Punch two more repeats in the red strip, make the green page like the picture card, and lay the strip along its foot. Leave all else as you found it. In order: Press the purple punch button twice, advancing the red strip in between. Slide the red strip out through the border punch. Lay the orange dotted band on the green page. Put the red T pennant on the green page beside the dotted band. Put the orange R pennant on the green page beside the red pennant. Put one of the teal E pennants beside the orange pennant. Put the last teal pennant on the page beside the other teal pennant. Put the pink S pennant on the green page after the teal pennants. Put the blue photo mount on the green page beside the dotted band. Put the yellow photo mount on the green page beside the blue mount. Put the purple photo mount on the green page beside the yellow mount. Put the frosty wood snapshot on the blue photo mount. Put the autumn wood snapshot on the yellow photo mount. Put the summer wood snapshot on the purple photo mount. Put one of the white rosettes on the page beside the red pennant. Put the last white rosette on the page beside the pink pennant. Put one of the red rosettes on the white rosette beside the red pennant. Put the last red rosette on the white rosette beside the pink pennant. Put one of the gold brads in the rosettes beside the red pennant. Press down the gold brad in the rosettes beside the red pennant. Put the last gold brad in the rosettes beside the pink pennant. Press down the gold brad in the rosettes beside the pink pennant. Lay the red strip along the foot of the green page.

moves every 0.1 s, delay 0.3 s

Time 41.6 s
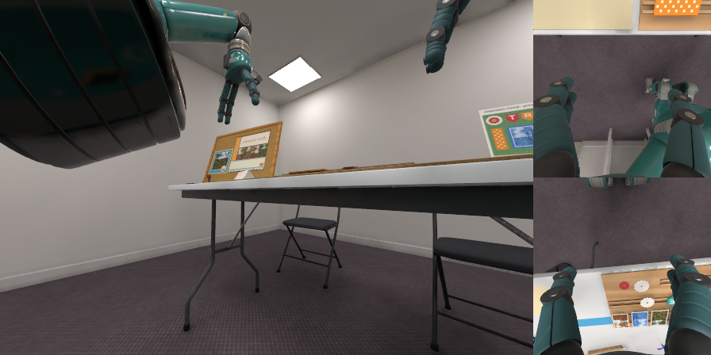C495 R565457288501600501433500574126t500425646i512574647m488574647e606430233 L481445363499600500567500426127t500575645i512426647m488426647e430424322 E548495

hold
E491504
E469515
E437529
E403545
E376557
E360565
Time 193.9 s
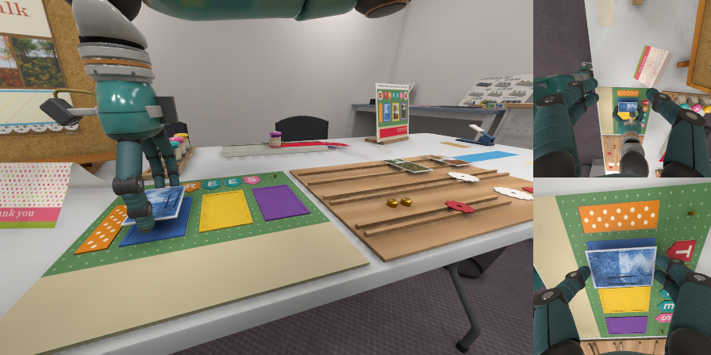C524 R460532306500600501474499597089t500446646i512552647m488553647e534465317 L409471281500600500474500597067t500543646i512459646m488459646e371429219 E486524

hold
hold
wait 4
R500503501
R500505501500501500500
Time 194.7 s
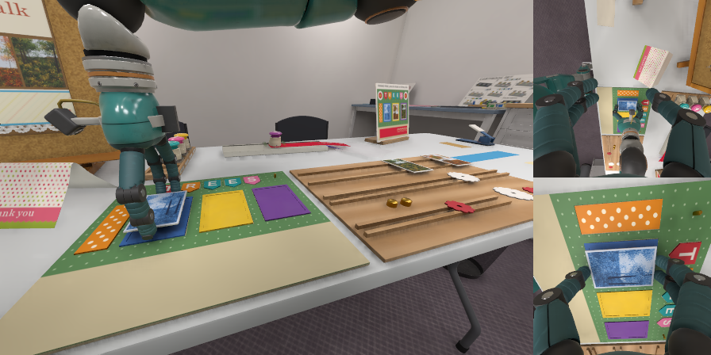C524 R460534306499600501474499597089t500446646i512552647m488553647e534467317 L409471281500600500474500597067t500543646i512459646m488459646e371429219 E486524

R500505500
R500503500
R500502500
hold
hold
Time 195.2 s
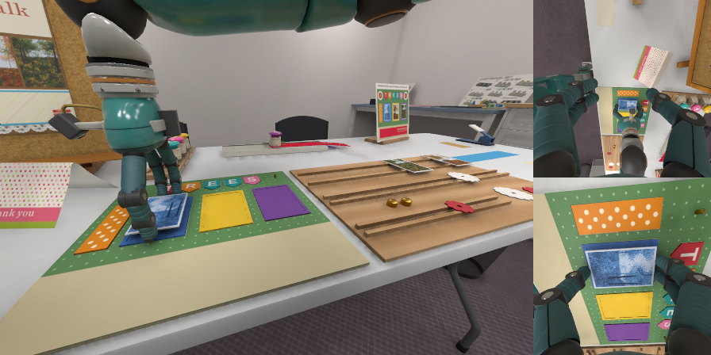C524 R460536306499600501475499597089t500446646i512552647m488553647e534468317 L409471281500600500474500597067t500543646i512459646m488459646e371429219 E486524

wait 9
R500500499t500501500i500499500m500499500
Rt500499500i500500501m500500501
R500500500t500498500i500502500m500502500
Rt500497500i500503500m500503500
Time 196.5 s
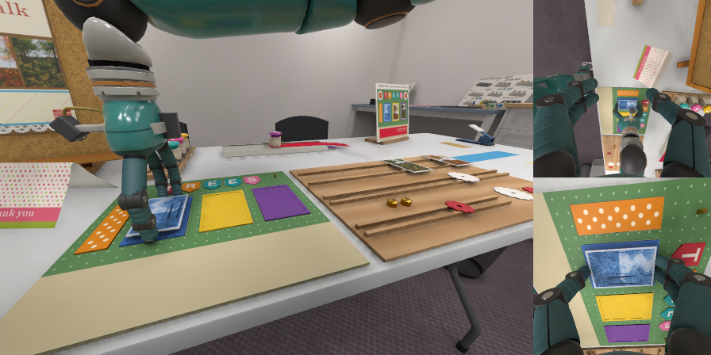C524 R460536306499600501475499597089t500446646i512552647m488553647e534468317 L409471281500600500474500597067t500543646i512459646m488459646e371429219 E486524

Rt500497500i500503500m500503500
hold
hold
hold
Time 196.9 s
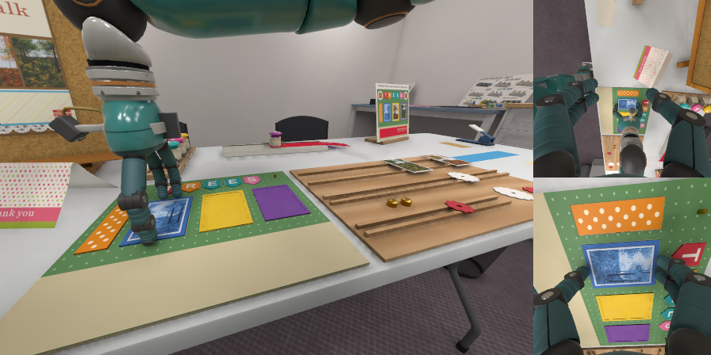C524 R460536306499600501475499597094t500444646i512555647m488555647e534468317 L409471281500600500474500597067t500543646i512459646m488459646e371429219 E486524

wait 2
R500491500t500497500i500504500m500503500
R503482501
R515471506
R529466511
R544472517e546481508
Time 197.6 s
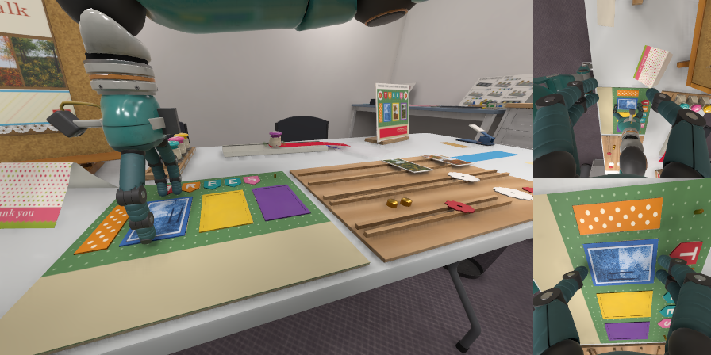C524 R461533306499600501475499597100t500441646i512558647m488558647e534467317 L409471281500600500474500597067t500543646i512459646m488459646e371429219 E486524

R555483520e556487506
R560492522e561493502
R560497523e560496497
R561500523e559497492
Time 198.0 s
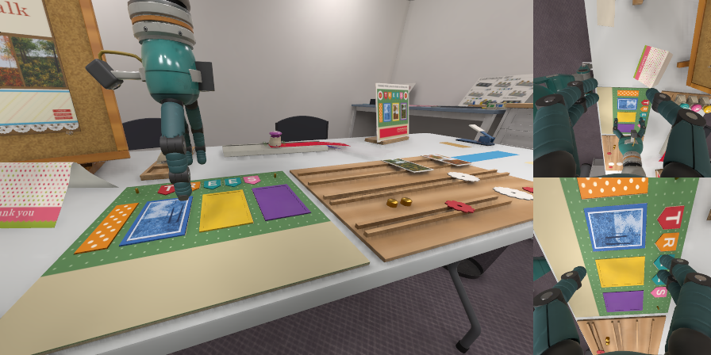C524 R475521311499600501475499597103t500440646i512560647m488559647e547460320 L409471281500600500474500597067t500543646i512459646m488459646e371429220 E486524

R560500523e558495487
R560500523
R560500522
R561500523
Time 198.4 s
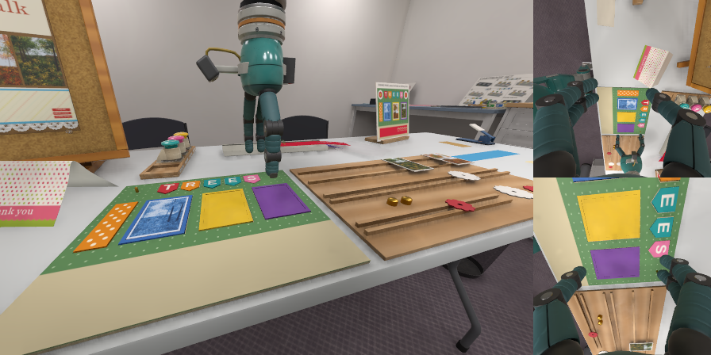C524 R501520321499600501475499597103t500440646i512560647m488559647e573457319 L409470281500600500474500597067t500543646i512459646m488459646e371429220 E486524

R560500523
R559500523
R561500523e534491472
R561501523500499500500e529489473
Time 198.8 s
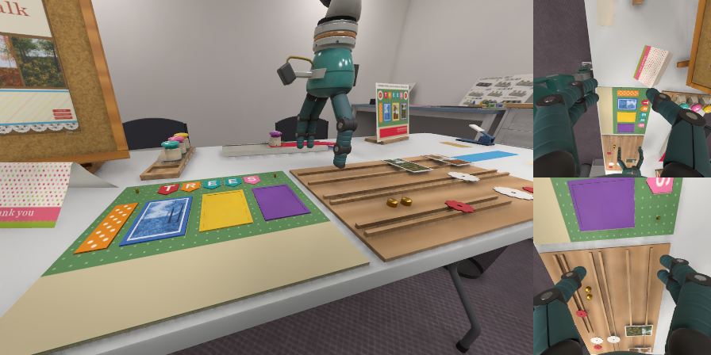C524 R528520331499600501475499597103t500440646i512560647m488559647e597456310 L409471281500600500474500597067t500543646i512459646m488459646e371429219 E486524

R559500523
R560500523
R561500523
R561500524
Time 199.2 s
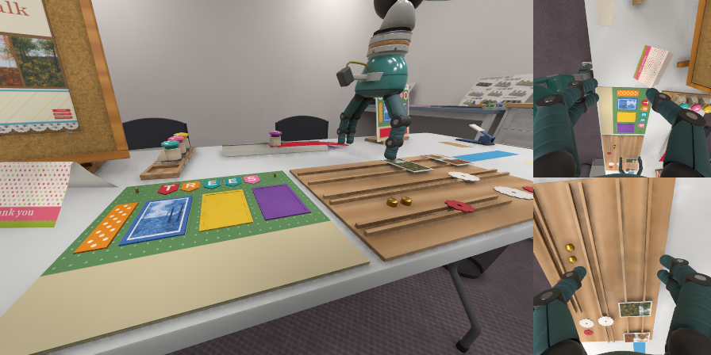C524 R554520341499600501474499597103t500440646i512560647m488559647e612452299 L409471281500600500474500597067t500543646i512459646m488459646e371429220 E486524

R561500524
R560501523
R561501523
R560501523
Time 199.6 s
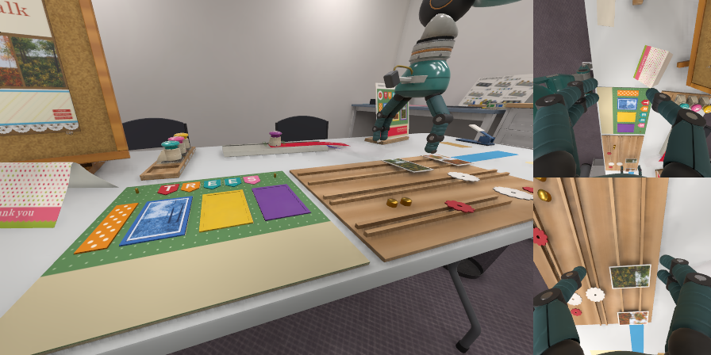C524 R580520352499600500474499597103t500440646i512560647m488559647e620451290 L409471281500600500474500597067t500543646i512459646m488459646e371429219 E486524

R558504523
R556510522e491508513
R549516519501500499500
R533518513
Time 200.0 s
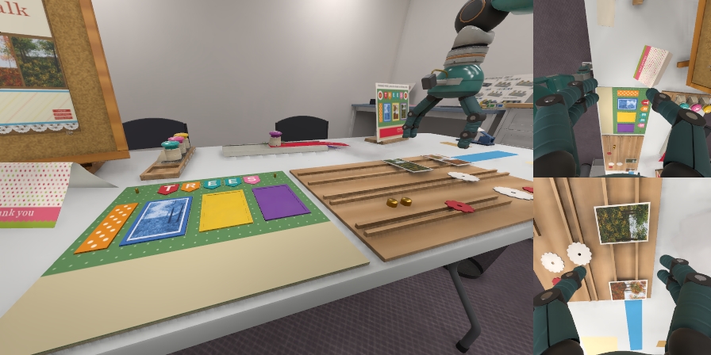C524 R606520362499600500474500597103t500440646i512560647m488559647e622452288 L409471281500600500474500597067t500543646i512459646m488459646e371429219 E486524

R518519506
R507515504
R502511502
R499507500
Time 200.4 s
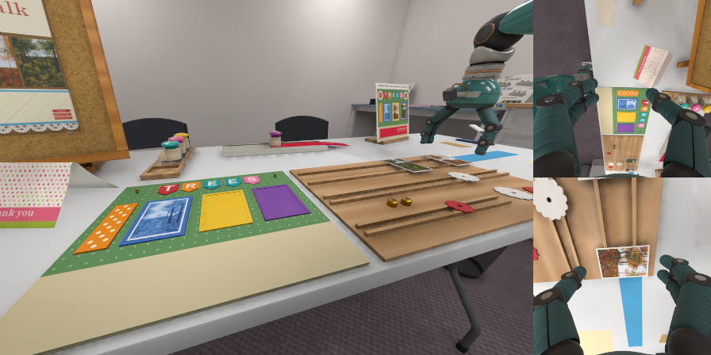C524 R624527368499600500474499597103t500440646i512560647m488559647e618457294 L409471281500600500474500597067t500543646i512459646m488459646e371429219 E486524

R500504500
R500502500
hold
hold
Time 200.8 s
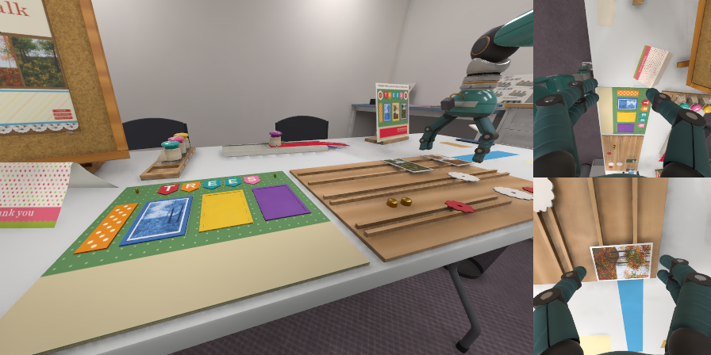C524 R625531369500600501474499597103t500440646i512560647m488559647e617460295 L409471281500600500474500597067t500543646i512459646m488459646e371429219 E486524

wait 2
R500501500
R499503500
R498505500
R499506500
R500506500
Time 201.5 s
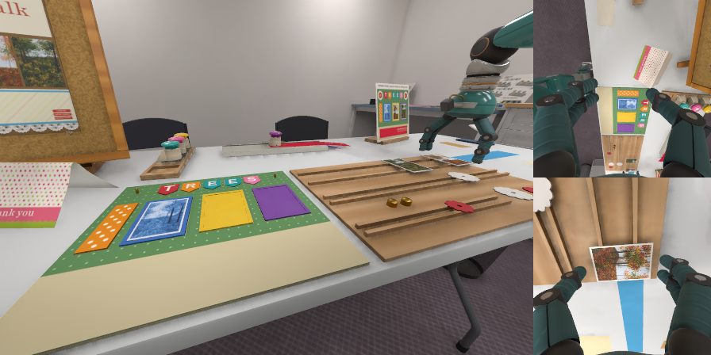C524 R625532369500600501474499597103t500440646i512560647m488559647e617460295 L409471281500600500474500597067t500543646i512459646m488459646e371429220 E486524

R500506500
R500506500
R500506500
R500505500
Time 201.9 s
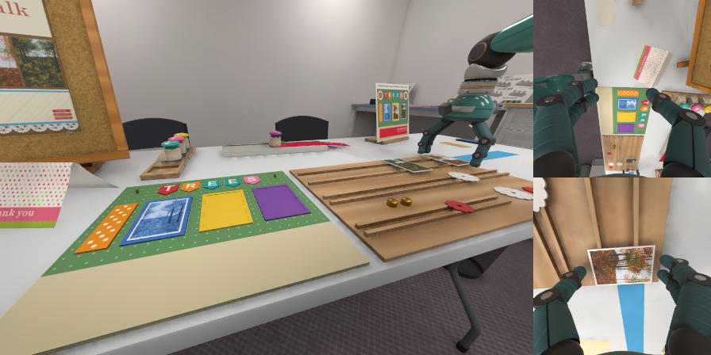C524 R625534369500600501474499597103t500440646i512560647m488559647e617461296 L409471281500600500474500597067t500543646i512459646m488459646e371429220 E486524

R500504500
R500500500i500500499m500501499
hold
hold
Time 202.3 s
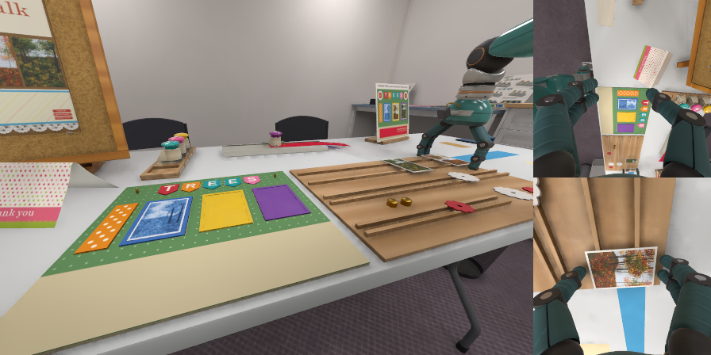C524 R625536369500600501474499597103t500439646i512560647m488559647e616462296 L409471281500600500474500597067t500543646i512459646m488459646e371429220 E486524

hold
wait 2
Rt500509500i500491500m500491500
Rt500505501i500498501m500498501
Rt500503501i500498501m500497501
